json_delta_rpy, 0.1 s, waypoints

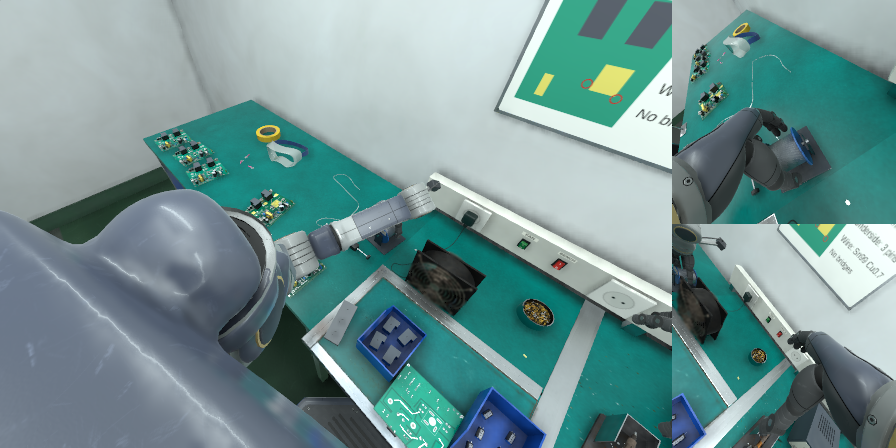R 459 -195 273, 15 8 -99, 89 42 17, 96, tips 15 -22 117, 21 116 118, 4 116 120, -13 117 116, -27 111 98. L 569 317 54, 13 -11 -98, -13 -99 10, 70, tips 15 -4 124, 23 -89 125, 6 -89 125, -10 -40 66, -22 -39 59. Base. Head 46 49. Camera 88 55 682, 45 47 -76, 71 -70 0

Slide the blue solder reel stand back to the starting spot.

{"right": {"position": {"x": -0.5, "y": 0.9, "z": 0.2}, "rotation": {"roll": -0.2, "pitch": 0.1, "yaw": 0.1}, "thumb": {"thumb_x": 0.0, "thumb_y": -0.4, "thumb_z": -0.4}, "index": {"index_x": 0.1, "index_y": 0.0, "index_z": 0.0}, "middle": {"middle_x": 0.1, "middle_y": 0.4, "middle_z": 0.3}, "ring": {"ring_x": 0.1, "ring_y": 0.0, "ring_z": 0.0}, "little": {"little_x": -0.7, "little_y": 2.9, "little_z": -2.5}}, "left": {"position": {"x": -0.8, "y": -1.1, "z": -2.1}, "rotation": {"roll": -0.2, "pitch": 0.1, "yaw": 0.0}, "grip": 0.65, "thumb": {"thumb_x": 0.0, "thumb_y": -4.5, "thumb_z": 0.0}, "index": {"index_x": 0.0, "index_y": 4.5, "index_z": 0.0}, "middle": {"middle_x": 0.0, "middle_y": 4.5, "middle_z": 0.0}, "ring": {"ring_x": 0.0, "ring_y": 0.1, "ring_z": 0.4}, "little": {"little_x": 0.6, "little_y": 0.2, "little_z": -0.8}}, "base": {"forward": -0.5, "left": -0.1, "turn_left": 0.0}, "head": {"pan": -0.2, "tilt": 0.0}}
